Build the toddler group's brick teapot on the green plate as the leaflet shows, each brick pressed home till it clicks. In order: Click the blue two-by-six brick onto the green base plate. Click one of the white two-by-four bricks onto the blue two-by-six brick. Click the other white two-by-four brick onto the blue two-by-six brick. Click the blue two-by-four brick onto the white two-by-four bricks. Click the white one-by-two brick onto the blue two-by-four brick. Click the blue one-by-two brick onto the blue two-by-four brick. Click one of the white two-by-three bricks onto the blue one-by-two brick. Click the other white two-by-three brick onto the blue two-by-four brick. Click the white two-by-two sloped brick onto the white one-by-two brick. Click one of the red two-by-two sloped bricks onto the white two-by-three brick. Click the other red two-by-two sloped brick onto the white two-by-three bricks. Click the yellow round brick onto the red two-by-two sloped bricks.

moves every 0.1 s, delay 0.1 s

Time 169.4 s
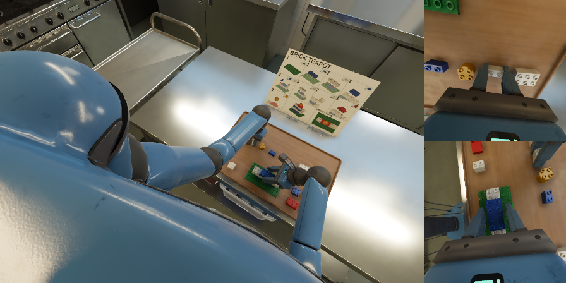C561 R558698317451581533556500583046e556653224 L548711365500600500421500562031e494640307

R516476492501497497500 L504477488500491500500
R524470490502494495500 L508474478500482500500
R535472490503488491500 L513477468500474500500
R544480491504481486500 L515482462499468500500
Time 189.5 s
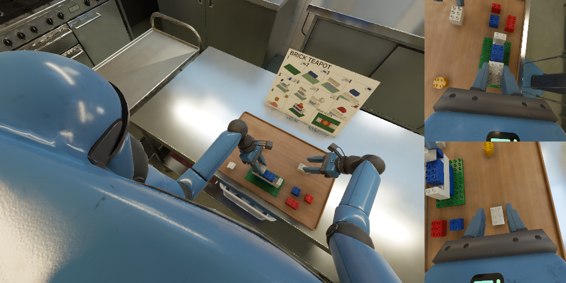C561 R604700329447578534554500584046e584637250 L552693322551579465444500417031e470653282

L502501498
L501501498
L501501498
hold
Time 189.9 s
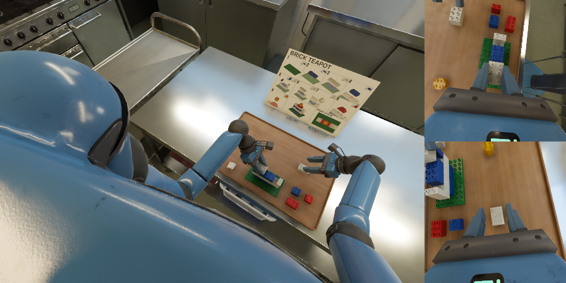C561 R604700329447578534554500584046e584637250 L553693321551579465444500417031e470653281

hold
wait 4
L499501500
L498501500
hold
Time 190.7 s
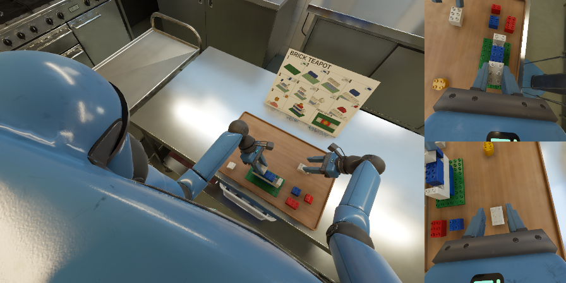C561 R604700329447578534554500584046e584637250 L552693321551579465444500417031e470653281

L498501500
hold
hold
hold
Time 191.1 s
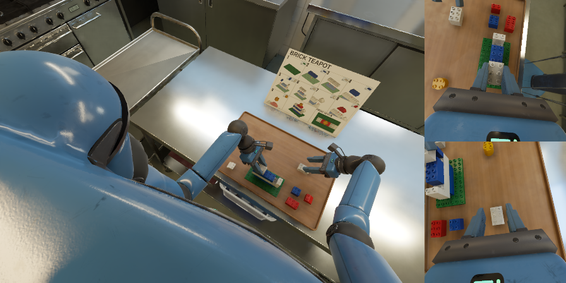C561 R604700329447578534554500584046e584637250 L552693321551579465444500417031e470653281

L499504500
L500508500501500501500
L500509500
R500500501 L500508500
L500508500500500502500
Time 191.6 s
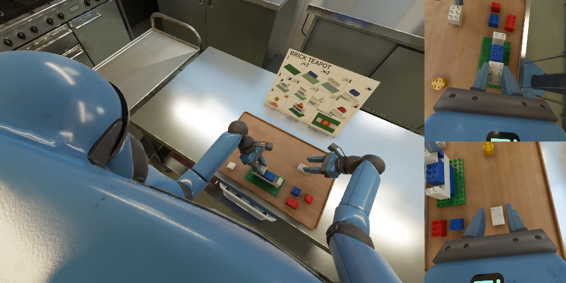C561 R604700329447578534554500584046e585637250 L552694322551579465444500417031e470653282

hold
hold
L499508500501500501500
hold
R500502501
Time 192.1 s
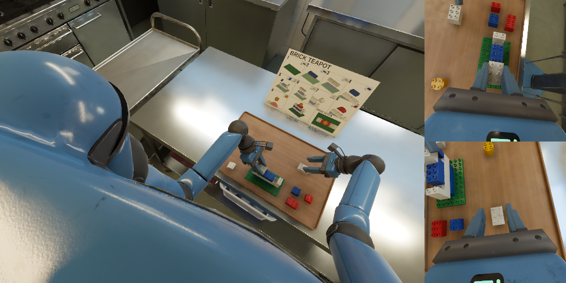C561 R604699329447578534554500584046e585637250 L552694322551579465444500417031e470653282

R499513501 L500505500
R499523502 L500502500501500500500
R499523502
R500517501 L500501500
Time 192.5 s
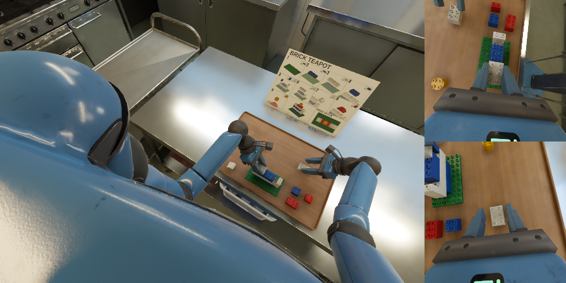C561 R604706329447578534554500584046e586635252 L552694321551579465444500417031e470653281

R500510499
R500505499
hold
L500501501500500500500
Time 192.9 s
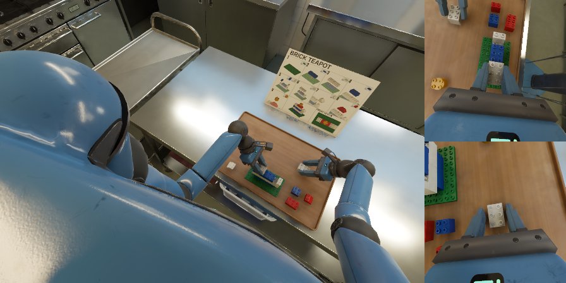C561 R604710329447578534554500584046e587634253 L552694321551579465444500417031e470653281

R500500500500500500460 L500501501500500500515
R500500500500500500460
R500500501500500500460
hold
R500500500499500500464
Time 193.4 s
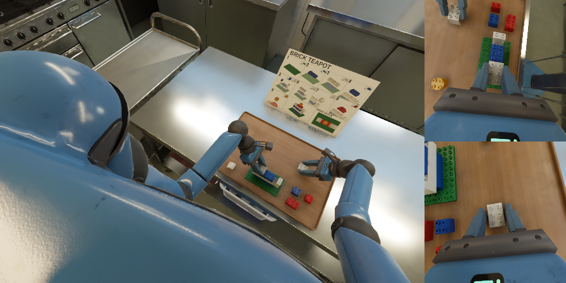C561 R604710329447578534554500584031e587634253 L552694321551579465444500417039e470653282

hold
hold
L500499499
hold
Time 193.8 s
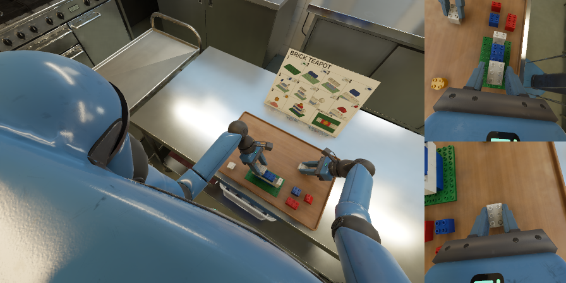C561 R604710329447578534554500584031e587633253 L552694321551579465444500417046e470653281

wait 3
L500500500
hold
hold
R499494500 L497494502501501500500
R496487499 L492489505502503500500
R485481496 L485485508508510498500
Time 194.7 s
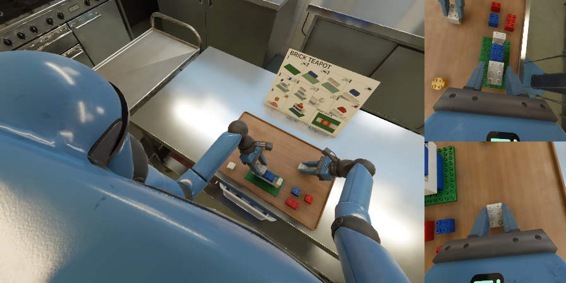C561 R603708329447578534554500584031e585635252 L551693322550579466443501418046e470653281

R472477492 L480483510515520496500
R462476488 L479490508521530495500
R456478486 L482499506525538494500
R454480486 L484505505526541495500
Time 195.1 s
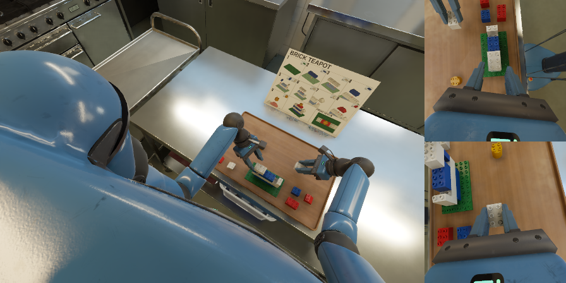C561 R591699325448578534554500584031e572646240 L543688326544584469419523446046e469653281

R454481487500501501500 L486508504525543496500
R454483487 L487510503524544496500
R455486487 L487510504522544497500
R461491488 L486509504521545498500
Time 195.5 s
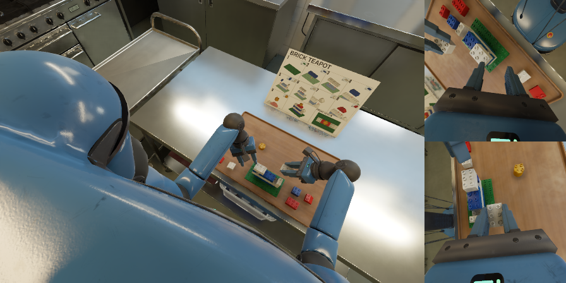C561 R571691320448578534555500583031e560651229 L537692328533592477409537517046e468654280

R469497490 L486509503520546499500
R481503494 L487509503518546501500
R492507498 L487509504516547502500
R498506500500501500500 L487509504514548502500
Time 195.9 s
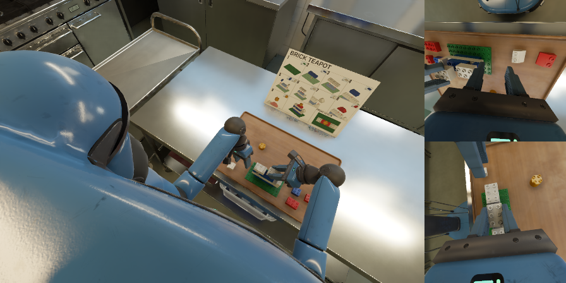C561 R560690316448578534555500583031e557653224 L531695329521597486444524580046e468654279

R500502500 L486509504513548503500
L486509503512547504500
R500499500 L487508503510545505500
L489506503508539505500
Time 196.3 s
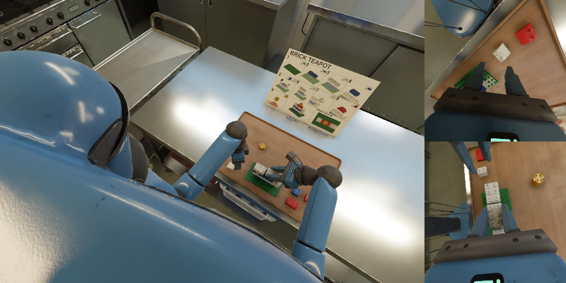C561 R559692316448578535556500583031e556653224 L525700331508599494511505599046e466654277

L492505502505531505500
L495504501503522504500
L496502501502514502500
L497501501501507501500
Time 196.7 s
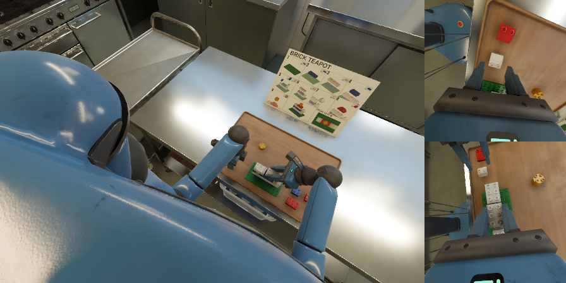C561 R560691316448578535556500583031e556653224 L522702332500600499551501586046e466654276

hold
hold
hold
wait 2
R498502501
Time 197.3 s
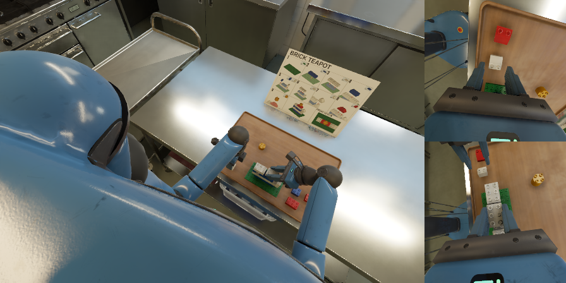C561 R560691316448578535556500583031e556653224 L521702332500600500554500584046e466654276

R497504501
R498505501
R499504500
hold
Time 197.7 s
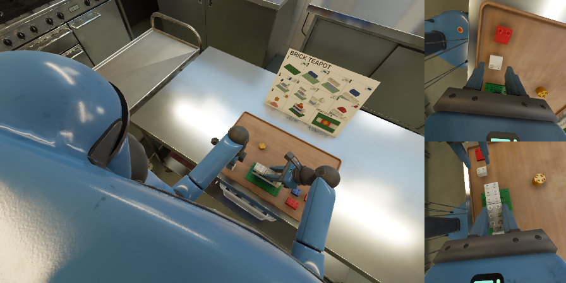C561 R559693317448578535556500583031e556653224 L521702332500600500554500584046e466654276

R500502499500500500500
hold
hold
R499501500
R498501500
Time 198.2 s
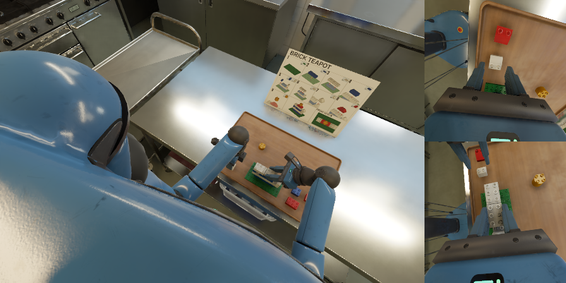C561 R559693317448578535556500583031e556653224 L521702332500600500554500584046e466654276

R497501501
hold
hold
hold
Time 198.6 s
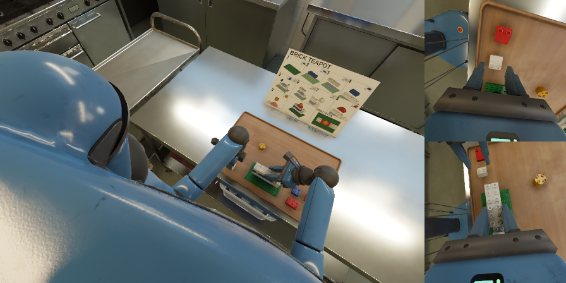C561 R558693317448578535556500583031e556653224 L521702332500600500554500584046e466654276

R499505500
R500509500
R500511500499500500500
R500512500498500499500
hold
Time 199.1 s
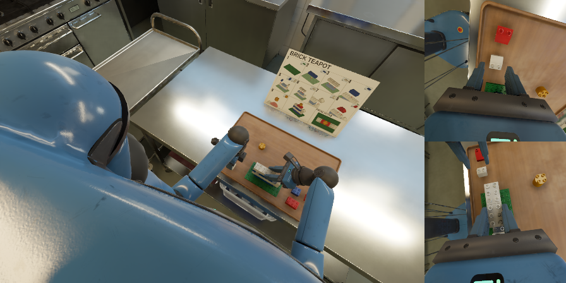C561 R559694318448578535556500583031e557653225 L522702333500600500554500584046e466654277

hold
R500507500499500499500 L501513501
R500503500 L502523501
R500502500499500500500 L501523501
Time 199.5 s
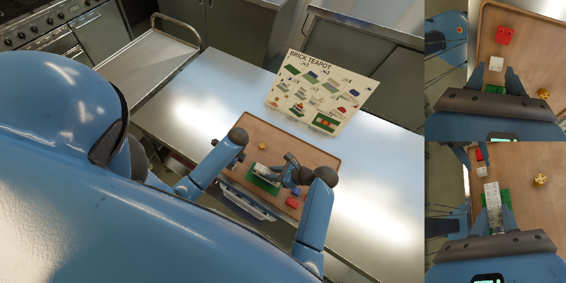C561 R559694317448578535556500583031e556653224 L522707332500600500554500584046e466654276

R500501500 L501516501
L500510500
L500505500
L500502500
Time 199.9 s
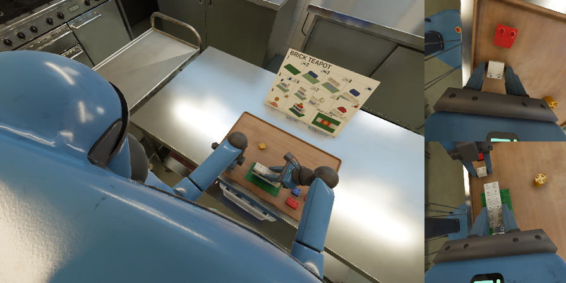C561 R558694317448578535556500583031e556653224 L522712332500600500554500584046e465654276

hold
R500501500500500500515 L500500500500499500460
L500500500500499500460
L500500500500500500460
hold
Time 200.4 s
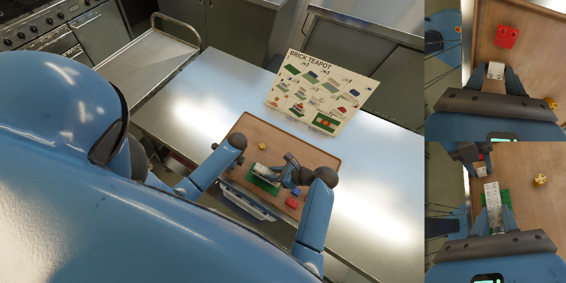C561 R558694317448578535556500583031e556653224 L522712332500600500553500585046e465654276

hold
hold
L500500501500500500465
hold
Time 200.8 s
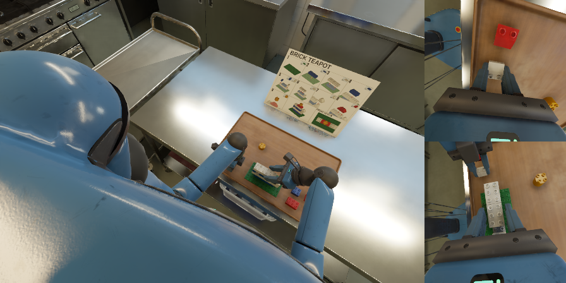C561 R558694317448578535556500583046e556653224 L521712332500600500554501584031e465654276

hold
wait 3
R501493500 L500492499
R503487498 L500483499
R513483492499500499500 L502470499501497499500
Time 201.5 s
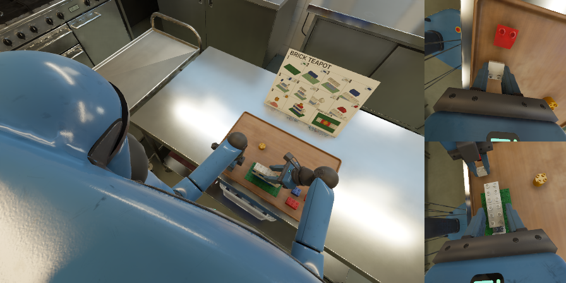C561 R559692317448578535556500583046e556653224 L522710332500600500554500584031e465654275

R525483486499499499500 L505460498501492498500
R536490481 L511457495501481496500
R543498477499499499500 L519459493502471493500
R544504476 L525471491502462491500
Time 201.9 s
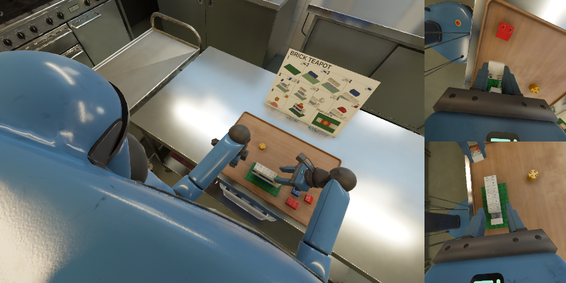C561 R571687310448579534555500583046e559653223 L525693331505600503535496594031e466654276

R544507476499499499500 L527483490500455489500
R544508476 L528492489498453488500
R544508477499499499500 L528497488496452488500
R543508477499499498500 L529498487494451489500
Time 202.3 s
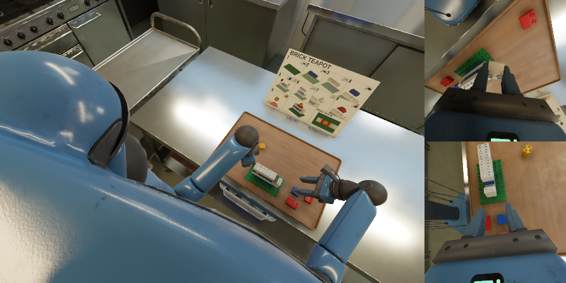C561 R590690300449579533554500584046e565652224 L537686326517598510468496595031e466654275

R541508478 L529498487493452490500
R535507481499499499500 L528498488491452491500
R528505485 L527498487489452493500
R519503489499500499500 L526498487488451496500
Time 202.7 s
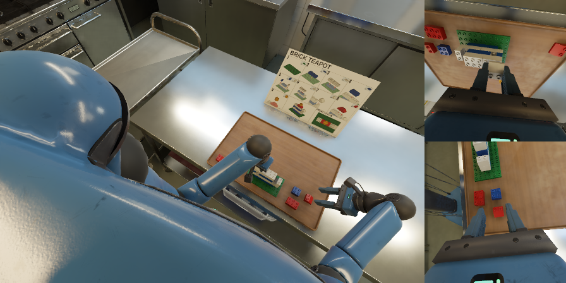C561 R607693291449580532553500585046e572650225 L549685321522597513413513548031e471653277

R512502494 L526498487488451498500
R506501497 L525498486488452500500
L525499486488452502500
L524501486489452505500
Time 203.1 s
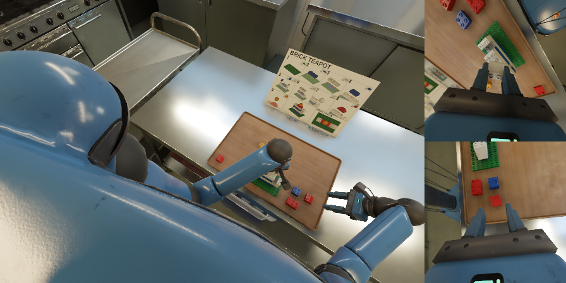C561 R611693288450581531553500585046e574649226 L561685314514599509405516475031e484651280

L522505487490454507500
L518512489493462506500
L514517492495472505500
L507516495498484502500
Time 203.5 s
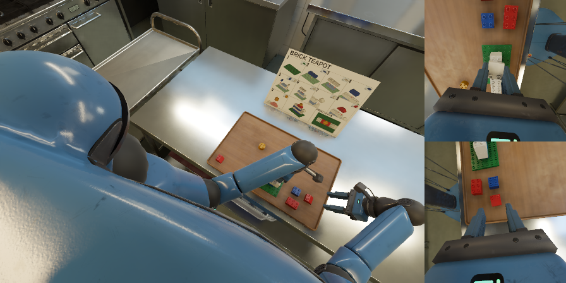C561 R611694288450581531553500585046e574649226 L569689309501600502437502423031e496647283

L502512498499494500500
L499508499
L499503500500500500500
hold
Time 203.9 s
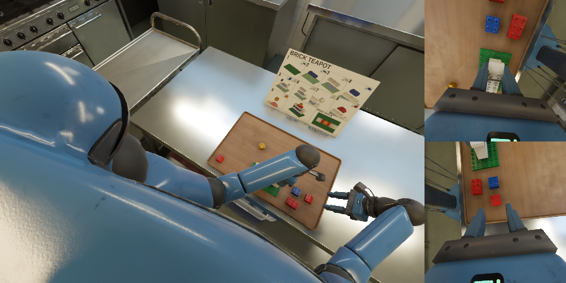C561 R611693288450581531553500585046e574649226 L571694308500600500444500417031e496646283

R500500500 L500499500
hold
hold
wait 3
L500502500
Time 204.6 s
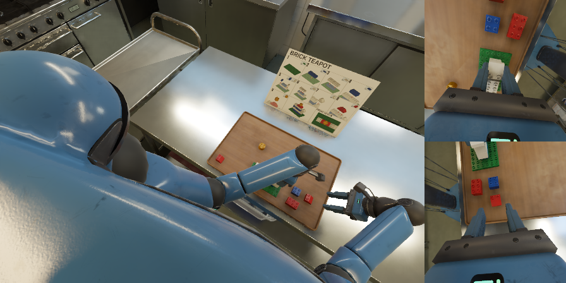C561 R611694288450581531553500585046e574649226 L571693308500600500444500417031e496646283

L500505501
L499505501
L500504500
hold
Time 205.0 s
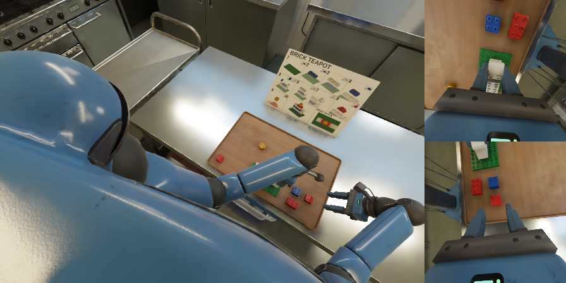C561 R611694288450581531553500585046e574649226 L571695309500600500444500417031e496647283

hold
hold
L500500499
L501500498
L502500498
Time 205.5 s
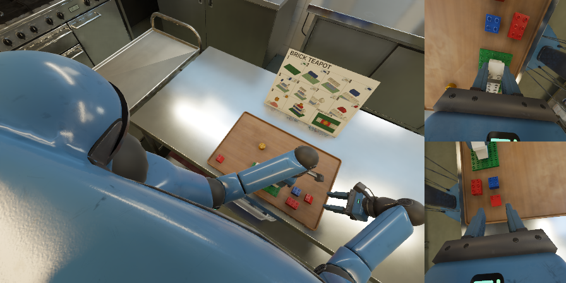C561 R611694288450581531553500585046e574649226 L571695308500600500444500417031e496646283

hold
L501500499
hold
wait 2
L500504500
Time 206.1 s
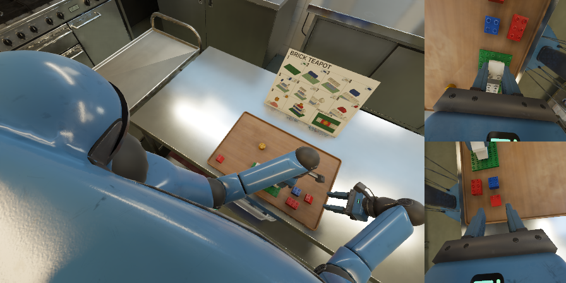C561 R611694288450581531553500585046e574649226 L572695308500600500444500417031e496646283

L500507500
L500507500
L500507500
hold
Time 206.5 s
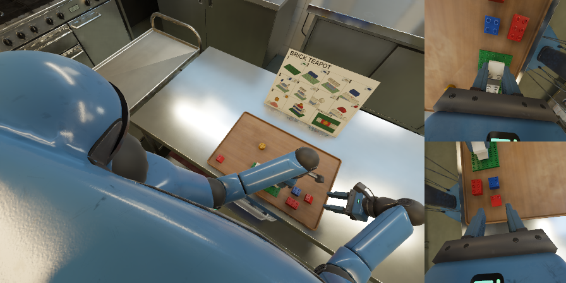C561 R612693288450581531553500585046e575649226 L572696308500600501444500417031e497646283

hold
L500504500
L500502500
L500501500
L500500500500500500515
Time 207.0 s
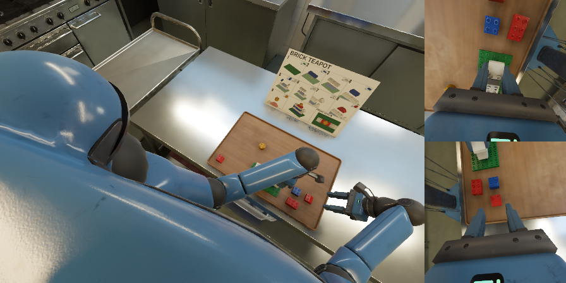C561 R611694288450581531553500585046e574649226 L572696308499600500444500417031e496646283

hold
hold
hold
R499500500 L500499500
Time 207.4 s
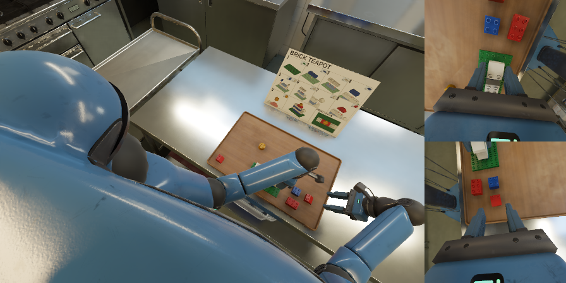C561 R611693288450581531553500585046e574649226 L572696308499600500444500417046e496646283

R495503503 L499492500500501500500
R490507507 L497485502501505499500
R483511511 L489480507504516499500
R479513513 L480479512507529500500
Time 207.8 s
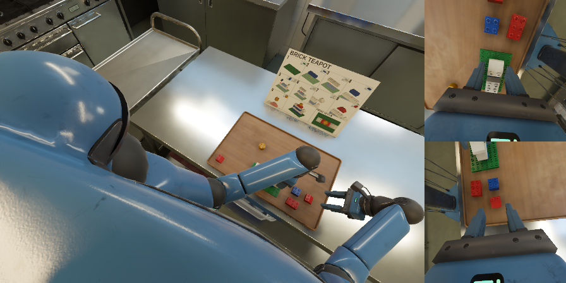C561 R608696290450581531553500585046e572650226 L570692309500600502439502421046e494647283

R483510510 L474484516510539501500
R489506506 L470492518511544502500
R495503503 L469497518511546505500
R498501501 L469499518511546509500
